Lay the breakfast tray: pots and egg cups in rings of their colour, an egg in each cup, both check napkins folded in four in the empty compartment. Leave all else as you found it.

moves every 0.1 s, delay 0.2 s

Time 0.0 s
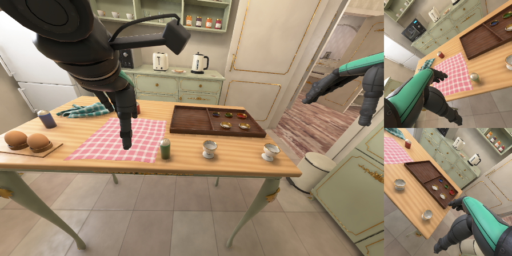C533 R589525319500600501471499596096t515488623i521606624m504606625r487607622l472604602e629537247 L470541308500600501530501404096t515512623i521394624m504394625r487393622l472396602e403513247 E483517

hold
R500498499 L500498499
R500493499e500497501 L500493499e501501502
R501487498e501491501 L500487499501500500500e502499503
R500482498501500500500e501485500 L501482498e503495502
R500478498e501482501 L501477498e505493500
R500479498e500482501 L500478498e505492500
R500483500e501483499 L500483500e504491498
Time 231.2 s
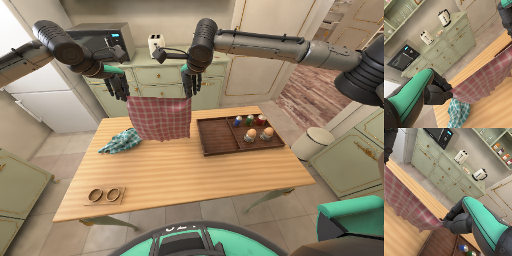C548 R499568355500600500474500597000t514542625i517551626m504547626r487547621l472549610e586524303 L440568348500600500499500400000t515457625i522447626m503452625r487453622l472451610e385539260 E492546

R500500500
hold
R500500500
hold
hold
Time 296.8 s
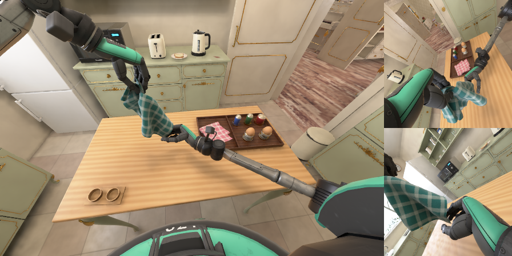C548 R474603331402508483483500599014t515532624i521560625m504562625r488560622l472562609e593590266 L461552335500600500415500448000t517457622i521442625m504445625r488449622l472446609e391539267 E492546

Rt500504500i500495500m500495500r500495500l500495500
Rt500504500i500494500m500495500r500495500l500495500
Rt500505500m500495500
Rt500505500m500495500
Rt500505500i500494498m500495500r500495500l500495500
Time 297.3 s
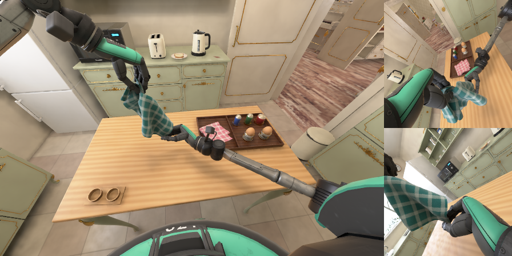C548 R474603331402508483483500599001t515538624i521553626m504555625r488552622l472554609e593590266 L461552335500600500415500448000t517457622i521442625m504445625r488449622l472446609e391539267 E492546

Rt500507499m500495499
Rt500507499m500494499
Rt501511497i498494498m500498499
Rt501519493i498490496m500497498
Rt502525490i498486495m500495497
hold
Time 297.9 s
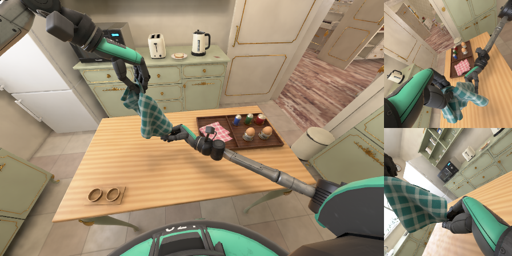C548 R474603331402508483483500599000t515539626i522551626m504549626r488547622l472549609e593590266 L461552335500600500415500448000t517457622i521442625m504445625r488449622l472446609e391539267 E492546

Rm501494497
hold
hold
hold
hold
hold
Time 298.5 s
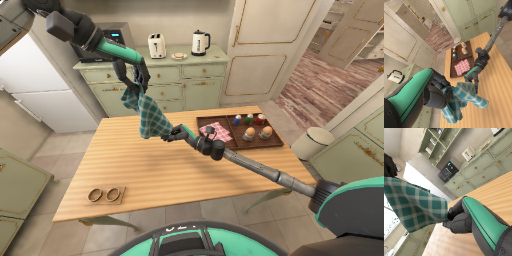C548 R474603331402508483483500599000t515542625i524549625m504549625r488547622l472549609e593590266 L461552335500600500415500448000t517457622i521442625m504445625r488449622l472446609e391539267 E492546

hold
R502495502501497499500 L498502499500499500500
R505489504502494497500 L496504499500498500500
R509482507503489495500 L495505499500497500500
R512477508503486494500 L495505500500496500500
R514473510503484493500 L492508500500494500500
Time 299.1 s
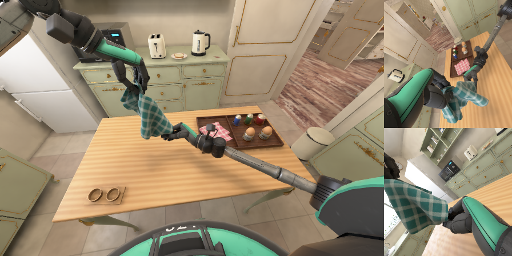C548 R475601332403510480479499598000t515542625i524549625m504549625r488547622l472549609e595587269 L460553335500600500416500446000t517457622i521442625m504445625r488449622l472446609e390540266 E492546

R515471510503483492500e510462528 L490511499500493500500
R515470510504482492500e505466525 L489512498500492500500
R514470509504482493500e500471522 L488512498500491500500
R511471509504482493500 L488513498500491500500
R508471508504483492500 L488513498500491500500
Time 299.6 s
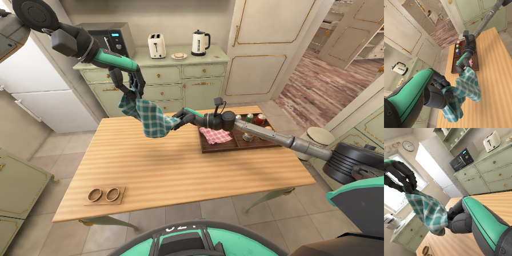C548 R482588335414523455453498588000t515542625i524549625m504549625r488547622l472549609e601570283 L456558335500600500422500438000t517457622i521442625m504445625r488449622l472446609e387541262 E492546

R504473506504485491500 L488513498500491500500
R501475504505488490500 L488514498500491500500
R499480502506495488500 L489514498500491500500
R498484500508503486500 L492513499500491500500
R498487498509507485500 L493513499500491500500
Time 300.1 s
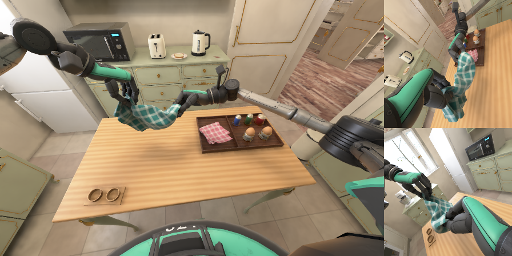C548 R487574338435540436430502572000t514542625i524549625m504549625r488547622l472549609e596556294 L449566334500600500434500425000t517457622i521442625m504445625r488449622l472446609e382543253 E492546

R497487498509507484500 L494513499500491500500
R496487498509507484500 L496513499500491500500
R495488499509508484500e499467506 L498512500500491500500
R494488499509508485500e496467506 L499510500501491500500
R493488498509507485500 L500510500501490500500
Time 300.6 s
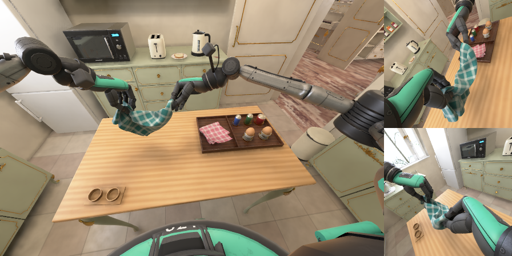C548 R485569338442563449439507579000t515542625i524549625m504549625r488547622l472549609e598544296 L446572333500600500445500416000t517457622i521442625m504445625r488449622l472446609e381544250 E492546

R493488497509507484500 L501509499500490501500
R492489497508507484500 L502510500500491501500
R491488497508507484500 L503509500500491500500
R491488498509508484500 L503509500500491500500
R491489497509508484500 L503509500500491500500
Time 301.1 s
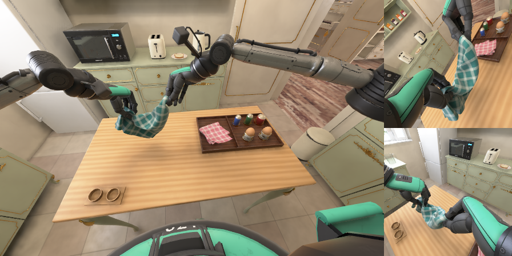C548 R483564338456584467452509587000t515542625i524549625m504549625r488547622l472549609e594530300 L446577333500600500460500408000t517457622i521442625m504445625r488449622l472446609e381545249 E492546

R491489497509507484500 L504509500500492500500
R491489497509507484500e470473506 L505509500500492500500
R490489497509507485500e468472504 L505508501500492500500
R490489497508507485500 L504506501500493500500
R492491498508507486500 L503505500500495500500e501500503
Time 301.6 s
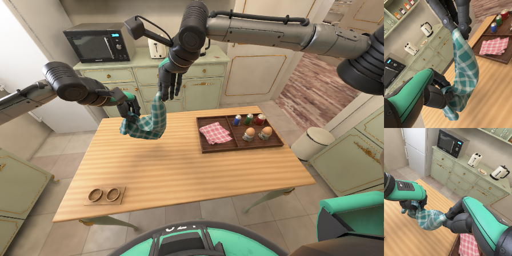C548 R479559338478597486467507594000t515542625i524549625m504549625r488547622l472549609e582517304 L448582334500600500475500403000t517457622i521442625m504445625r488449622l472446609e382547251 E492546

R494493498506505489500 L502504500500496500500e501498503
R496495498504504492500 L502503500500497500500
R498496499502502495500
hold
R500500500
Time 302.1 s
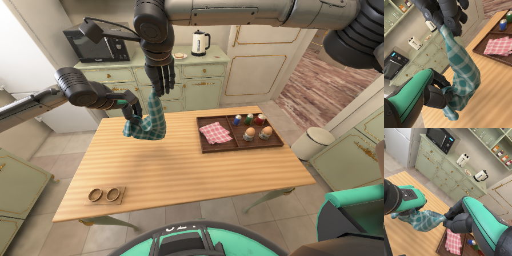C548 R476555337499600499479501598000t515542625i524549625m504549625r488547622l472549609e567506304 L450585334500600500484500401000t517457622i521442625m504445625r488449622l472446609e383547253 E492546

hold
hold
Lt500494498i500506498m500500499r500495501l499496501
Lt499510501i500493500m500489500r500489501l498488501
Lt498524502i500483500m500486500r500479501l499479501
Lt498527502i500482500m500482500r500477500
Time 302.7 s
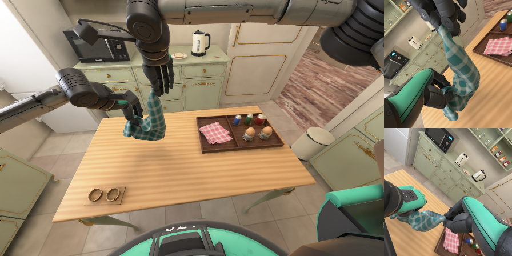C548 R476555337500600499479501598000t515542625i524549625m504549625r488547622l472549609e567506304 L450585334500600500484500401000t517457622i521442625m504444625r488446622l472444610e383547253 E492546

Li500487500m500487500r500485499
Lt500508500r500493499l502493499
hold
Ll501496499
hold
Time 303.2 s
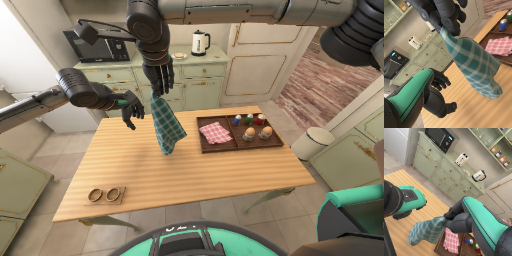C548 R476555337500600499479501598000t515542625i524549625m504549625r488547622l472549609e567506304 L450585334500600500484500401045t515484624i521423625m504423625r487422622l473422610e383547253 E492546

hold
hold
hold
hold
hold
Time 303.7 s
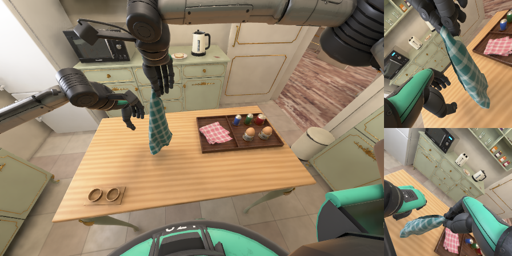C548 R476555337500600499479501598000t515542625i524549625m504549625r488547622l472549609e567506304 L450585334500600500484500401046t515484624i521423625m504423625r487422622l473420609e383547253 E492546

hold
hold
L493498499
L483497498t500498500i500501500m500501500r500502500l500502500
L468497497t500495500i500504500m500504500r500505500l500505500
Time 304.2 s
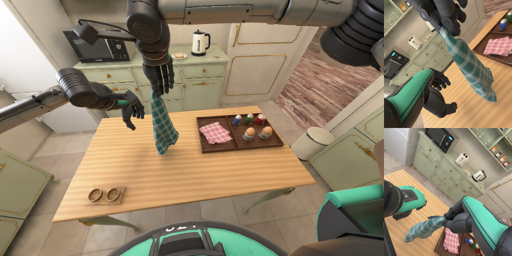C548 R476555337500600499479501598000t515542625i524549625m504549625r488547622l472549609e567506304 L450585334500600500484500401046t515484624i521423625m504423625r487422622l473420609e383547253 E492546

L457500496r500505500
R500500499501502500500 L461504498499500494500t500496500i500504500m500504500r500504500l500504500
R500502500501505500500 L475509501497500486500t500497500i500501500m500500501
R500504500500507500500 L486514503496500481500t500501500m500500501
R500505501499508500500 L490518505496500480500t500499500i500501500
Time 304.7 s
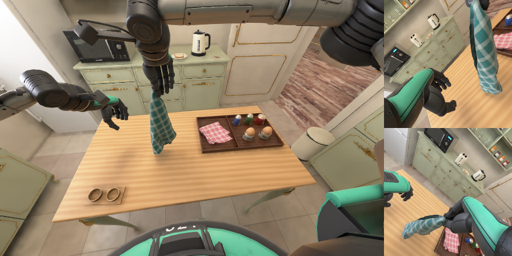C548 R476555337500600500482500598000t515542625i524549625m504549625r488547622l472549609e566506304 L433586333509600498484500401036t515479624i521428625m504427625r487428622l472426609e377544239 E492546

R500504500500509500500 L492521506497500480500t500492499i500505499m500503499
R500504500500509500500 L492523506497500480500t500501500i500499500m500501499
R500504500500509500500 L493523506497500480500t500495499i500502500m500503499
R500504499500509500500 L493523506497500480500t500503501i500498501m500500501
R500504499500509499500 L494524506497500480500m500500501
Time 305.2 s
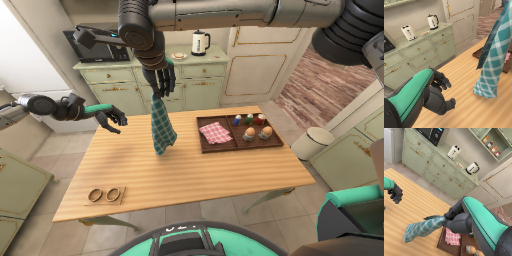C548 R476557337500600499495501600000t515542625i524549625m504549625r488547622l472549609e563506304 L430595335540592493483499401032t515476624i521429625m504429625r487428622l472426609e377546236 E492546

R500504500500509500500 L494524506497500480500m500499500
R500504500500509500500 L495524505496501480500
R500504500500509500500e491497499 L495523505497501481500e509521511
R500504500500509499500 L496519504498500485500
R500504500500509500500 L497513503498500489500
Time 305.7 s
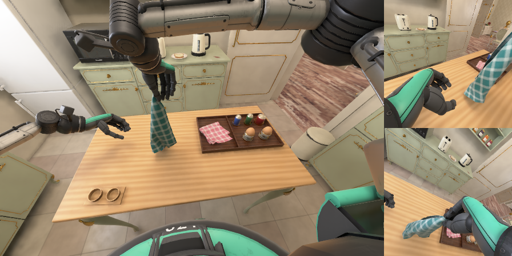C548 R476559337499600499511501599000t515542625i524549625m504549625r488547622l472549609e559507305 L428607337568572487482499402034t515478624i521429626m504429625r487428622l472426609e379555238 E492546

R500504500500509500500 L499507501499500494500
R501505499500509500500
R501504499500509500500
R501504500500509500500
R500504500500509500500 L500500500
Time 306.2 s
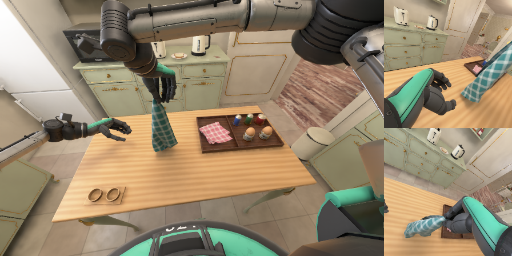C548 R476561337499600499527501596000t515542625i524549625m504549625r488547622l472549609e555506304 L427611338578562486482500402034t515478624i521429626m504428625r487428622l472426609e383561241 E492546

R500504500500507499500
R500502500500505499500
R500500500500502500500
hold
hold
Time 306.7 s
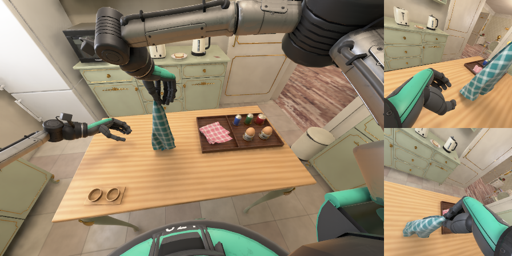C548 R476563337500600499539501592000t515542625i524549625m504549625r488547622l472549609e551507305 L427611339577562486482500402034t515478624i521429626m504428625r487428622l472426609e383561241 E492546

R500500499
hold
hold
hold
hold
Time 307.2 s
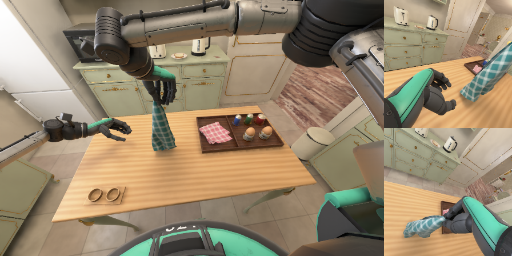C548 R476563337500600499538501592000t515542625i524549625m504549625r488547622l472549609e551507305 L427611339577562486482500402034t515478624i521429626m504428625r487428622l472426609e382561242 E492546

hold
hold
hold
hold
hold
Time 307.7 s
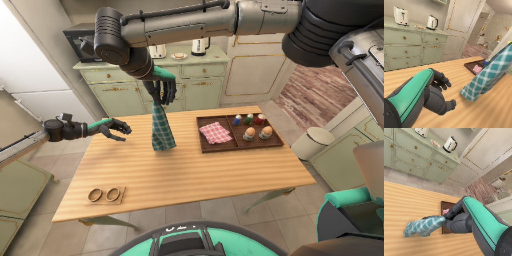C548 R476563337500600499538501592000t515542625i524549625m504549625r488547622l472549609e551507305 L427611339577562486482500402034t515478624i521429626m504428625r487428622l472426609e382561242 E492546

hold
hold
hold
hold
hold
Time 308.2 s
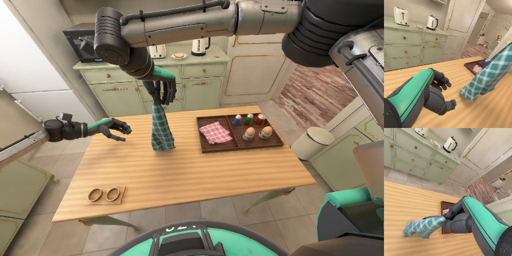C548 R476563337500600499538501592000t515542625i524549625m504549625r488547622l472549609e551507305 L427611339577562486482500402034t515478624i521429626m504428625r487428622l472426609e382561242 E492546

hold
hold
hold
hold
hold
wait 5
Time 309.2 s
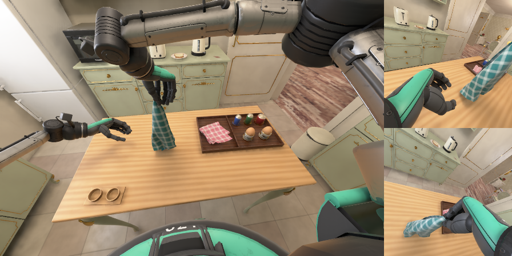C548 R476563337500600499538501592000t515542625i524549625m504549625r488547622l472549609e551507305 L427611339577562486482500402034t515478624i521429626m504428625r487428622l472426609e382561242 E492546

hold
hold
hold
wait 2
R500498500500497500500 L502500498500498498500t500501500i500499500m500499500r500499500l500499500
R500497500500494500500 L503500495500496497500
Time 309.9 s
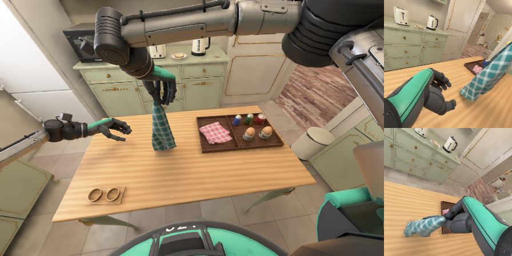C548 R476563337500600499538501592000t515542625i524549625m504549625r488547622l472549609e551507305 L427611339577562486482500402034t515478624i521429626m504428625r487428622l472426609e382561242 E492546

R501495500500489500500 L505500492501493495500
R501494500500485500500 L506500491501491493500
R501492500500482500500e517496499 L508500489501489492500
R500492500500482501500e517496498 L509500488502488491500e498504476
R500492500500481501500 L509500488502488491500e500508474
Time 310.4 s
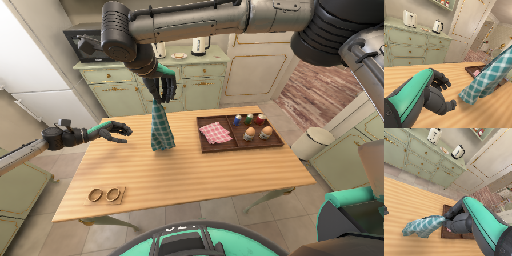C548 R476561337500600499522501598000t515542625i524549625m504549625r488547622l472549609e555507305 L430611336583555495492502400036t515478624i521428626m504427625r487427622l472425609e381561236 E492546

R500492499500481501500 L510502487502488491500e502511474
R500492500500481500500 L510501487502488490500e503512473
R500493500500482500500 L510501487502487490500e506515472
R501494500500482500500 L510501488502487490500e510520471
R501494500500483501500 L510500488502487490500e515523469
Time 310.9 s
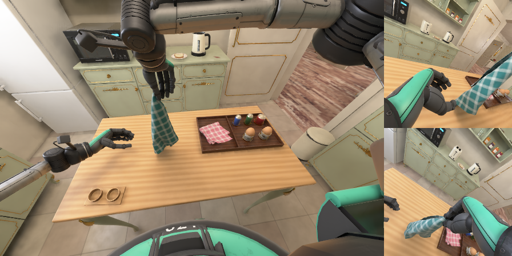C548 R476558337500600499488501599000t514542625i524549625m504549625r488547622l472549609e564506304 L435611330590541515514506401036t515478624i521428626m504427625r487427622l472425609e381564223 E492546

R501496500500483500500 L510501487502488491500e520527468
R500497500500484500500 L510501487502488491500e525529467
R500498500500484500500 L510502488502487490500e530530468
R500497500500485501500 L510501489502487490500e534529469
R500497500500485501500 L511501490502488491500e538528472
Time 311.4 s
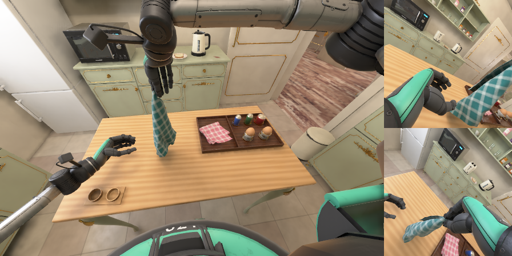C548 R476556337500600500459501591000t514543625i524549625m504550625r488547622l472549609e571508304 L440611325589526537537505407036t515478624i521428626m504427625r487427622l472425609e389576208 E492546

R500498499500484500500 L512501492502489491500e541527475
R501498500500484500500 L513501496502490492500e540524481
R500497500499484500500 L515500499501492494500e536520488
R500497501499485500500 L518501502501494496500e527515495
R500498500500485501500 L520500505e518511502
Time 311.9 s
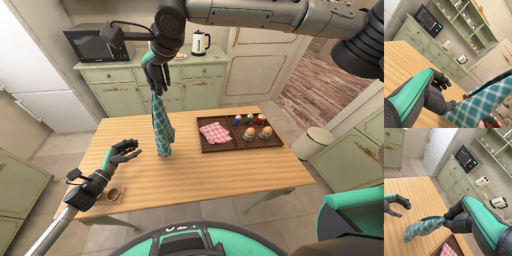C548 R476554337500600500436500577000t513543625i524548625m504550625r488547622l472549609e575511304 L446611322583511555555501416036t515478624i521428626m504427625r487427622l472425609e408589194 E492546

R500499500500488501500 L519500508e509508508
R500499500500491500500 L516499509e503506510
L509500506
L503500502
R500499500
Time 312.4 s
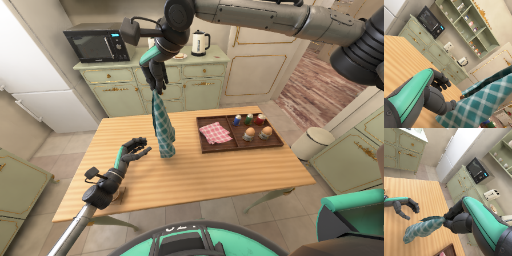C548 R476554337501600499421501561000t513543625i524548625m504550625r488547622l472549609e578515304 L455611325581509558558500418036t515478624i521428626m504427625r487427622l472425609e416595196 E492546

hold
hold
hold
hold
hold
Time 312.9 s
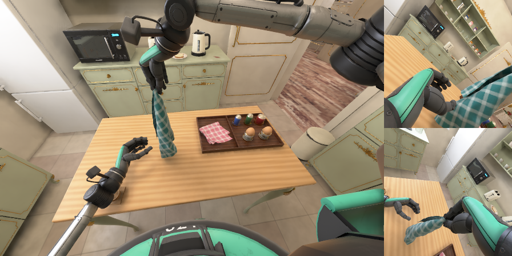C548 R476553337500600499421501561000t513543625i524548625m504550625r488547622l472549609e578515304 L455611325581509558558500418036t515478624i521428626m504427625r487427622l472425609e416595196 E492546

hold
hold
hold
hold
hold
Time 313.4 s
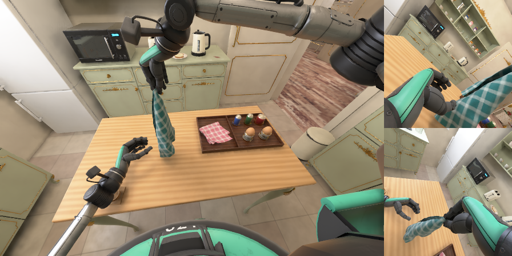C548 R476553337500600499421501561000t513543625i524548625m504550625r488547622l472549609e578515304 L455611325581509558558500418036t515478624i521428626m504427625r487427622l472425609e416595196 E492546

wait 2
L502498500500497500500t500499500i500501500m500501500r500501500l500501500
L503496500500494500500
L504494500500492500500
L504494500500491500500
L505493500500490500500
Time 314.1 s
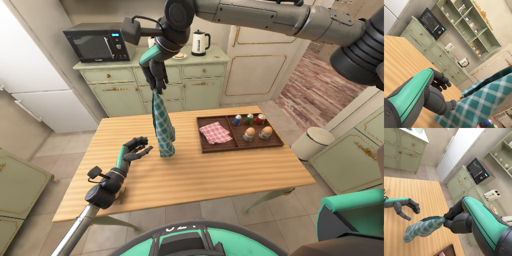C548 R476553337501600499421501561000t513543625i524548625m504550625r488547622l472549609e578515304 L456610325579509561561500421034t515478624i521428626m504428625r487428622l472426609e418596195 E492546

L505493500500489500500
L505493500500489500500
L505494500500490499500
L505494501500490500500
L505494502500490500500e530504498
